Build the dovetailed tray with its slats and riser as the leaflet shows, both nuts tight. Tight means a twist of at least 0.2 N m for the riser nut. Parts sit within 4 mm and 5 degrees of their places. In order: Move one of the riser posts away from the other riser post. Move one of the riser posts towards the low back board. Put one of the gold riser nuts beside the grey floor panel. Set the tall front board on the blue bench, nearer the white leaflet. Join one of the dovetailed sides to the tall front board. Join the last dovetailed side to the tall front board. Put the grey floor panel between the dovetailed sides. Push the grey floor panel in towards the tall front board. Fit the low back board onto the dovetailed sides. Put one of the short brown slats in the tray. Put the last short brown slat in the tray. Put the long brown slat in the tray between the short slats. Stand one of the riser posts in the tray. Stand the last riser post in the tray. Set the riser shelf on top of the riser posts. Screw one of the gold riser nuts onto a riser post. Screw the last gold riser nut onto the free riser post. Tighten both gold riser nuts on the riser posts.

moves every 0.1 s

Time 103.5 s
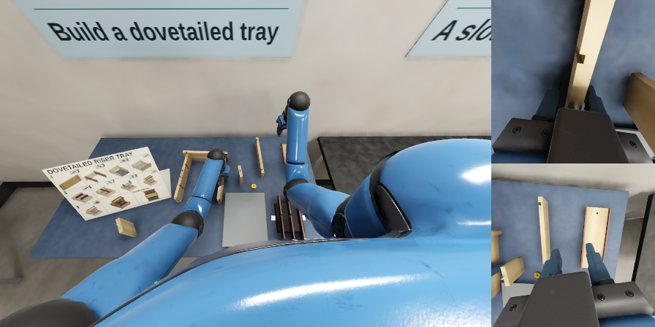C557 R553646395499595530596493526042e554636312 L473707358500600500600500497042e460634281

hold
R499502493500497500508 L500492500
R496507482501493500500 L500480500
R493513468502487499500 L500467499
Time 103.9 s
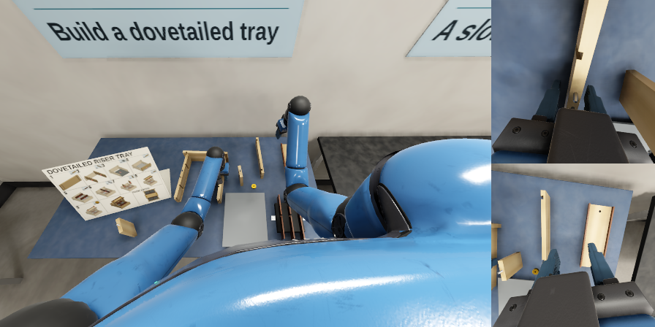C558 R551649389497595531594492533050e554639308 L473701358500600500600500497042e460635280

R491519454501481499500 L500456499
R489523445500477498500 L500455490500507500508
R488524441499475497500 L500463475500519500500
R488525439498475496500 L500477459500532500500
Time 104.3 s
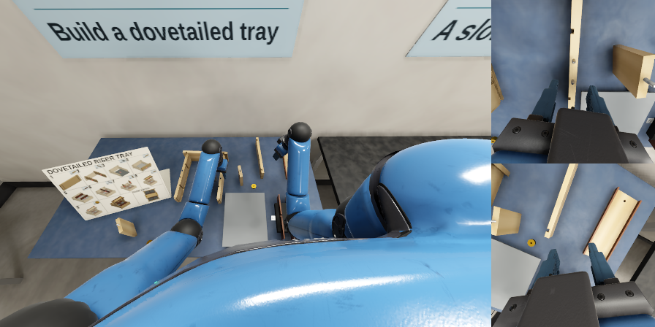C558 R547659365490595528576489564050e554647286 L473684351500600501597500477050e459638275

R489525439497475495500 L500492446500544500500
R489525439495475495500 L500501438500550500500
R489526439493475495500 L500504436500551499500
R489526438492475495500 L500504437500551499500
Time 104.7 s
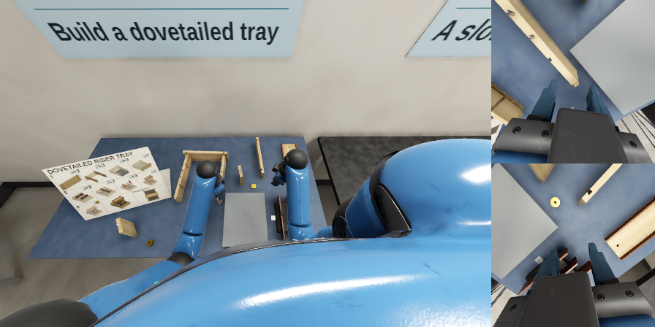C557 R542671338489598517545490589050e554650261 L473683325502600502556500417050e456647253

R490525438490476494500 L500503440500549500500
R491525440490476494500 L500503449500541500500
R491524443492477495500 L500503464499530499500
R493520452495480496500 L500502479499518500500
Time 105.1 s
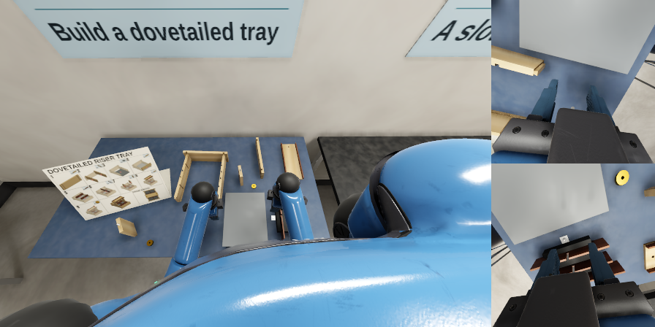C557 R538681312495600501510499599050e560646240 L473684306503600501504500400050e452650233

R496514466498485497500 L500501491499507500500
R498508481499492498500
R499504493499497500500 L500500501500500500500
hold
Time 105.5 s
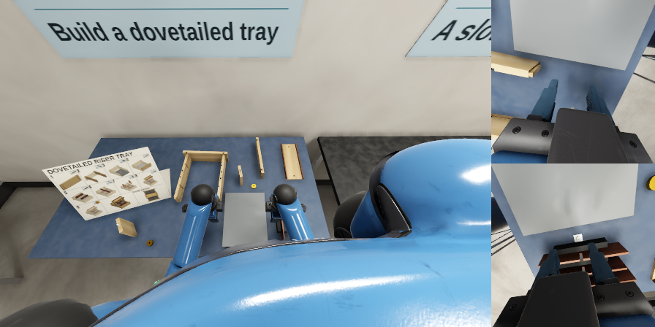C557 R537685305497600500499500600050e566643232 L473684304503600500501500400050e451650230

hold
hold
hold
R499509501 L502509500
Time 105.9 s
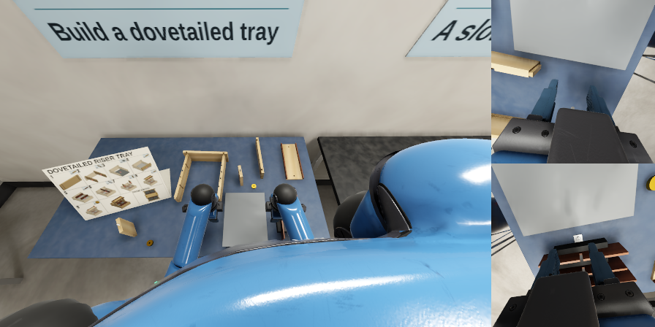C557 R537685305497600500499500600050e566643232 L473685304503600500501500400050e451650231

R499520503 L503520501
R500527503 L502528501500499500500
R500531502500499500500 L502531501
R500532500 L501532500
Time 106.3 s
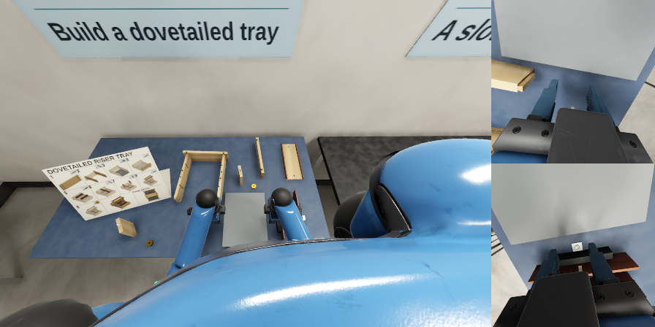C557 R537696306497600499499501600050e566643231 L474696305503600500502500400050e451650229

R500530500 L500530499
R500525500 L500525499
R500519500 L501519500
R498510500 L503510500
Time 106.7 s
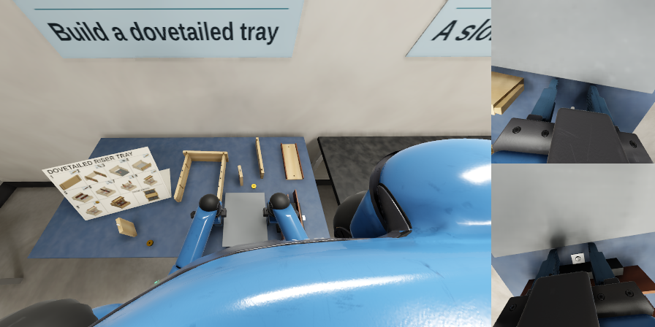C557 R537708306497600499498501600050e566643231 L474708305503600500502500400050e451650228

R495503500 L505503501
R493500500 L506500501
R493499500 L506499500
L506499500
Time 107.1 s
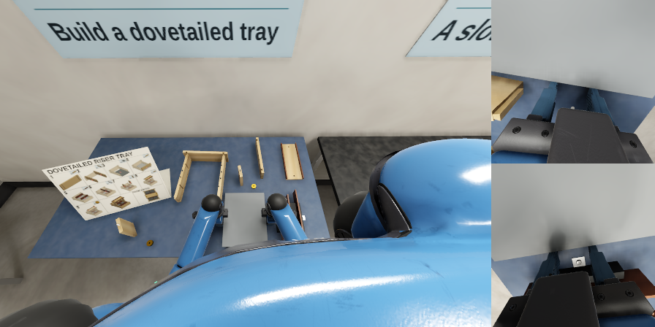C557 R535708306498600499498501600050e568643232 L475708305502600500502500400050e451650228

hold
hold
R494490500 L506490500
R494480500 L506480500
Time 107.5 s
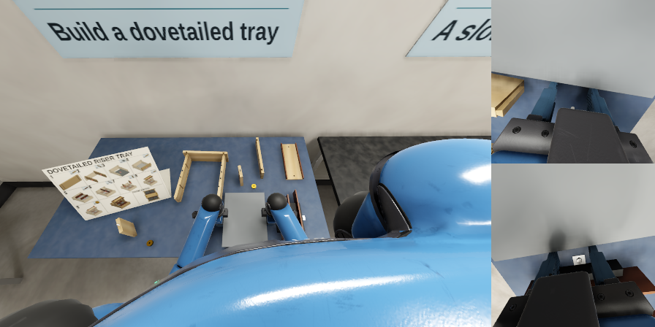C557 R535706305499600499498501600050e568643232 L475706304501600500502500400050e451650228

R494473501 L506473501
R494471501 L506471501
R492471500 L504471501
R489473499 L501472499
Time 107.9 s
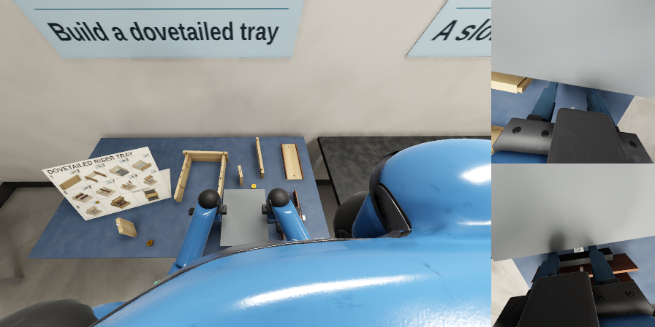C557 R535694305499600499499501600050e568643233 L475694304501600500501500400050e451650229

R477480496 L489479496
R464487491500501502500 L476488492
R455493488 L467495489500501497500
R450497486500501503500 L461498488
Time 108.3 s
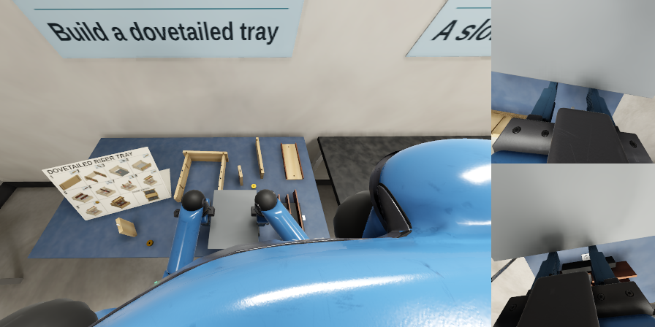C557 R521690301500600499500501600050e573645241 L461689300502600500500500400050e450650224

R447498486 L459499487500501498500
R447498486500501503500 L459499487
R447498486 L459499487500501499500
R447498486500501504500 L459499487
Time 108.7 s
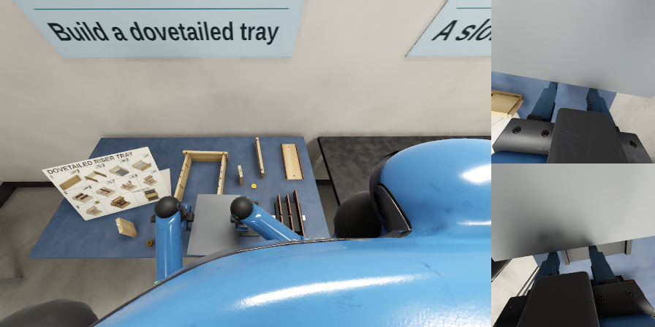C557 R503690295500600500501500600050e570648255 L443689296502600501499501400050e453649218

R447497485500501504500 L459500486499501498500
R447497485500501504500 L459500486
R449497486 L460500486499500499500
R452497487500501503500 L464500487499500499500
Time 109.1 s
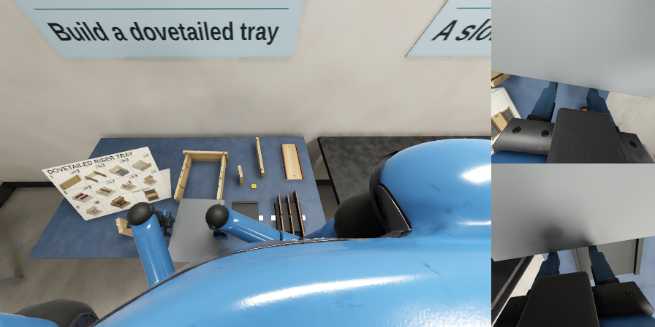C557 R483690288500600500503500600050e557650263 L424689290502600500497500400051e457649220

R462497490 L473500490
R472497493 L483500492500500499500
R483497497 L494500495
R491497499
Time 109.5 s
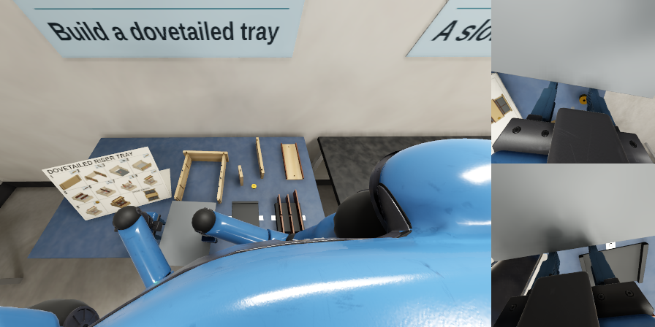C557 R473690285500600500504500600050e549650266 L414689287502600501496501400051e457649223

L505500499499500498500
hold
L505500499
R494499501 L505501499
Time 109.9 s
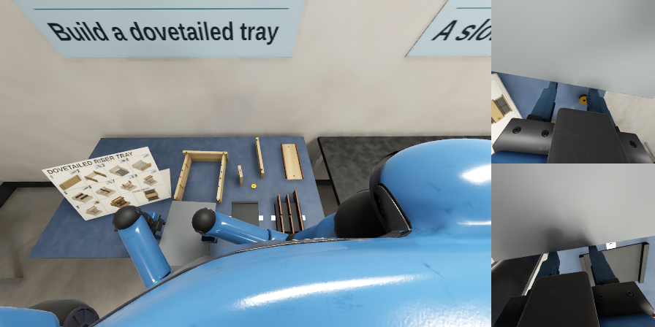C557 R473690284500600499504501600050e549650266 L413689287502600500496500400051e457649223

R494505502 L505508499
R494513503 L505516500
R494522505 L506525502500499498500
R495528506 L506531502
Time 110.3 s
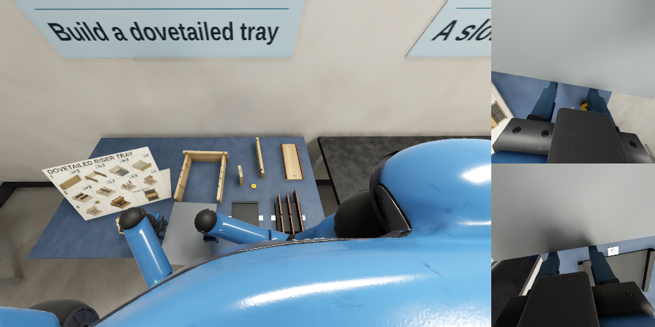C557 R473699286500600499504501600050e550650266 L413698288502600500497501400051e457649223

R494526505501499503500 L506530502
R494522505 L505525501499499498500
R494517503 L505520500
R494511501 L505515499
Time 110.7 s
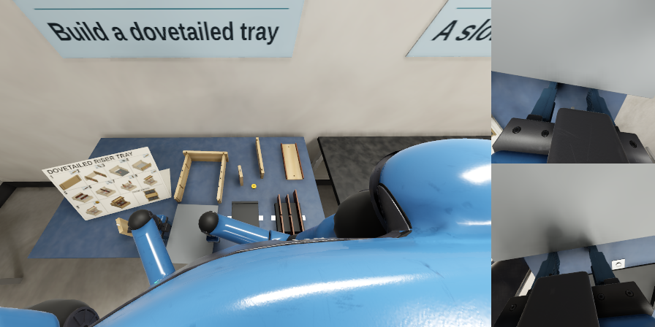C557 R473708287499600499503501600050e551650265 L414707289502600500497500400051e457649223

R494504501 L505508498
R494500501
hold
R494497501500500502500
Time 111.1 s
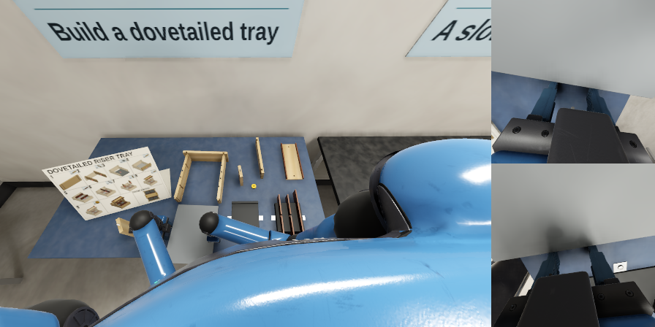C557 R473710287499600499503501600050e551650265 L414709289502600500497500400051e457649223

hold
hold
R494497502501500502500 L505501501501500497500
R493497503502501502500 L504501503
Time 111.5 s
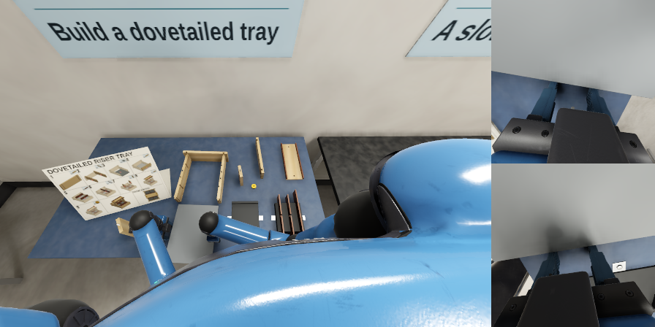C557 R473710288500600500503500600050e550650266 L414709290503600501497501400051e457649223

hold
hold
R494497501
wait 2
R494497502500500502500 L505501500
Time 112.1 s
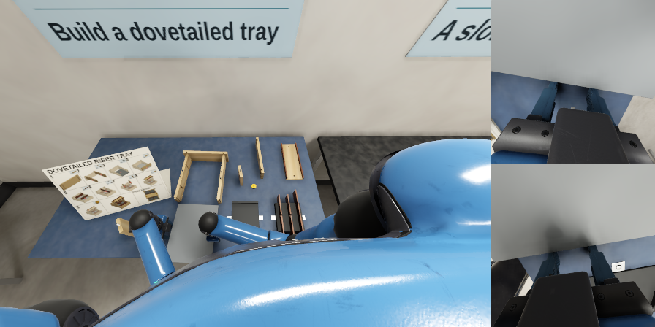C557 R473710288500600501504499600050e550650266 L413709290503600501497501400051e457649223

R494497503 L505501501
R494497506 L505501504
R494497508 L505500506
R494497507 L505500505
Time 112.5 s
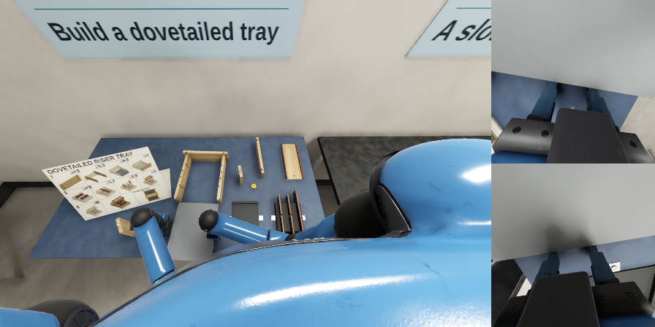C557 R473710290500600501503499600050e550650266 L413710292503600501497501400051e456650225

R494497505 L505500503
R494498504 L505500502
R494498503 L505501501
R494496503 L505500501
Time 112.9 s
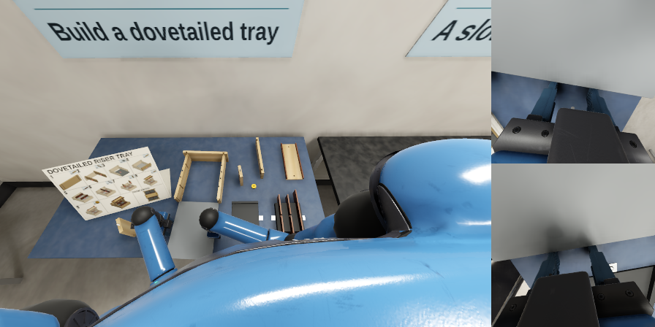C557 R473710291500600500503500600050e549650266 L414710294503600501497501400051e455650226

R494495503 L505498501
R493496503 L505499502
R493498504 L505501503
R494498507 L505501505
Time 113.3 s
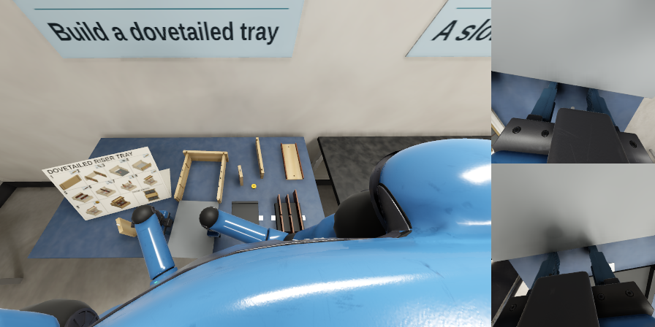C557 R473710293500600500504500600050e549650266 L414710295503600501497501400051e454650227

R494497508 L505500506
R494497506
L505500500
hold
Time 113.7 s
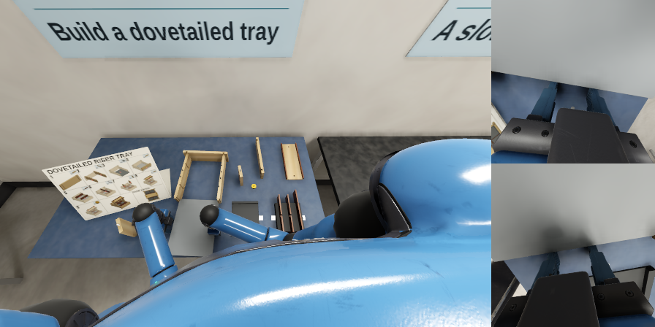C558 R473710295500600500503500600050e548650266 L414710297503600501497501400051e454650228

hold
R494497509 L505500507
R494497517 L506500516
R494497522 L506500521
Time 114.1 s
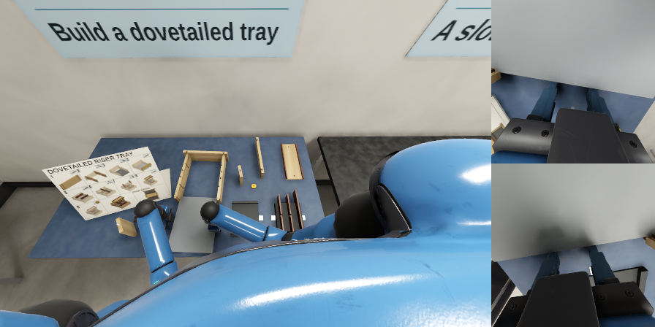C557 R474710299500600500504500600050e547650268 L414710302503600501497501400051e452650231

R494497525 L506500523
R495497525 L506500523
R495497524 L506500522
R495497522 L506499519
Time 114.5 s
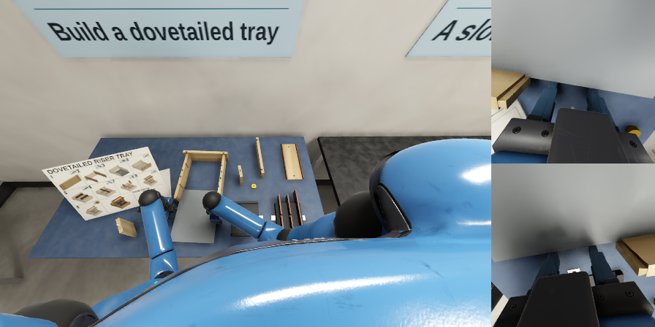C557 R474710309500600500503500600050e544649270 L414710311503600501497501400051e448650238

R494497518 L506499516
R494497510 L505500509
R494497504
hold
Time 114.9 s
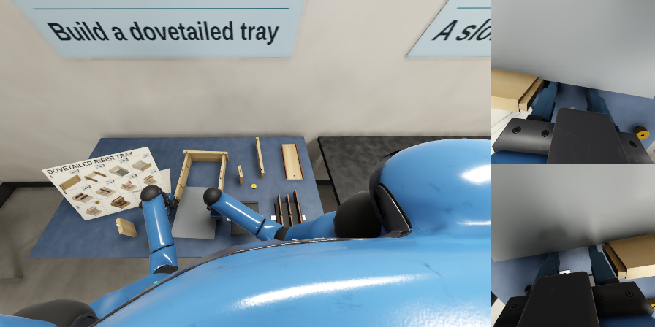C558 R474710313500600500504500600050e543649271 L414710315503600501497501400051e446649242

hold
R501497500 L499498499
R506497500 L494495499500498498490
R507499500 L497486494500492499500
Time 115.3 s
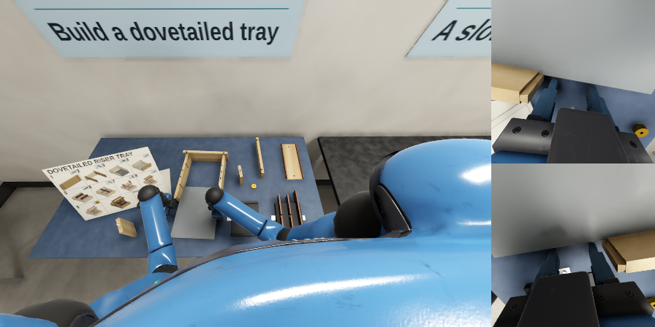C557 R475709313498600501503499600050e544649271 L413708315504600501500501400050e446649242

L507480486500485500500
R501500500 L517486476500474500500
L524495469500465500500
L527499466499461501500
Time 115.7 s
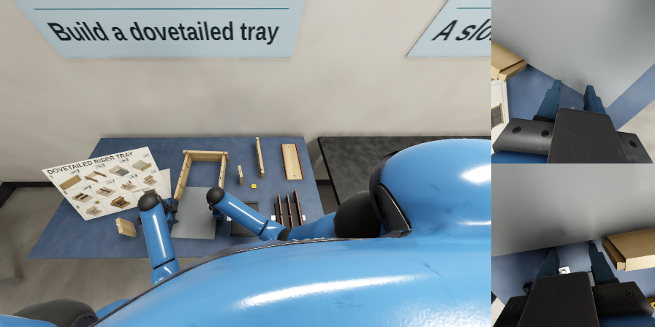C557 R476709313498600501504499600050e545649270 L420703305503600503535501406041e451650231

L527500465499460501500
L527500465499460500500
L526500466499460500500
L526500466498460500500
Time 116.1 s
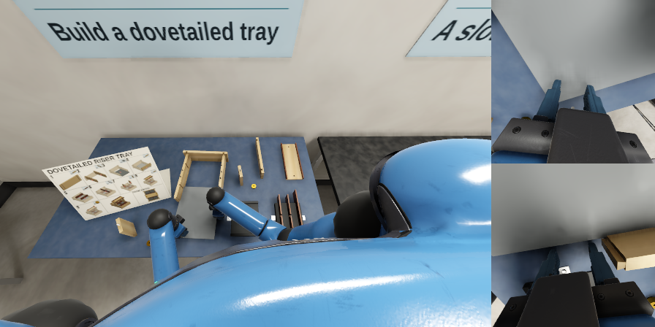C557 R476709313498600501504499600050e545649270 L433703288500600502587501451041e458648213

L526500466498461499500
L523504471499466499500
L518509478500473499500
L510515489500485500500
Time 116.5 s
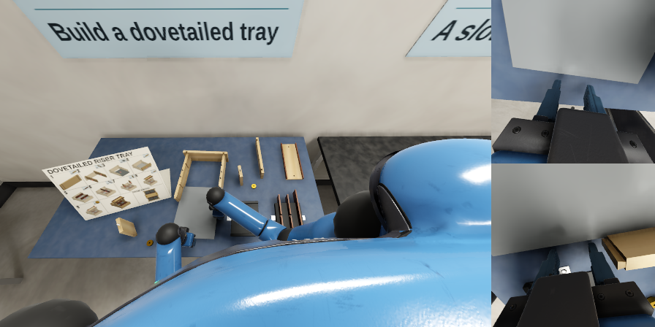C557 R476709313498600501504499600050e545649271 L442706277500600501600500495041e458644199

L503517499499495500500
L500511502
hold
hold
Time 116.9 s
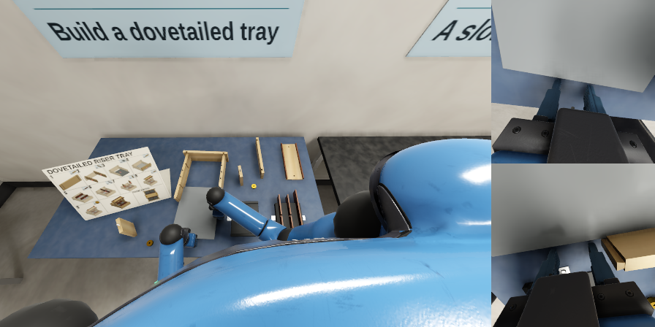C558 R476709313498600501504499600050e545649270 L442710277500600500600500497041e458644199

hold
R500487499
R500474500
R501460503
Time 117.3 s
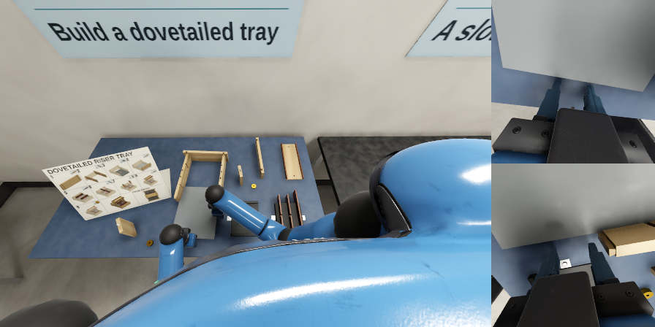C557 R476704313498600501504499600050e545649270 L442710277500600500600500497041e458644199

R504450507500503500500 L500500501
R512452519500510499500 L501500507
R520460533500517499500 L501499514
R526470544501522502500 L501498519
